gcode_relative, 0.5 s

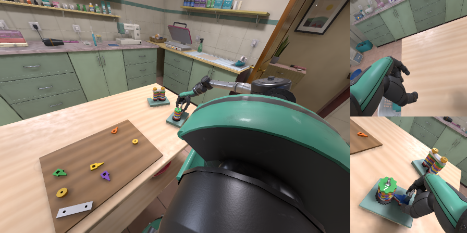R 322 -652 866, -1 26 -96, 100 5 0, 14, tips 15 26 125, 16 67 126, 7 44 68, -10 41 60, -22 40 54. L 550 303 1001, 0 -26 -97, -100 0 0, 31, tips 15 -15 124, 15 -79 125, 6 -44 74, -10 -40 66, -21 -39 60. Base. Head -61 36. Camera 102 -77 1296, 31 -71 -63, -87 -49 12

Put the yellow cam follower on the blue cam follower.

T1 G91 G1 X0.0 Y0.0 Z0.0 A0.0 B0.0 C0.0 S18.4
T1 M100 (thumb) 0.0 -0.4 -1.0
T1 M100 (index) 0.0 0.9 -1.0
T1 M100 (middle) 0.1 -1.0 6.0
T1 M100 (ring) 0.1 -0.1 4.3
T1 M100 (little) -0.6 -0.1 3.4
T2 G91 G1 X0.0 Y0.0 Z0.0 A0.0 B0.0 C0.0 S31.2
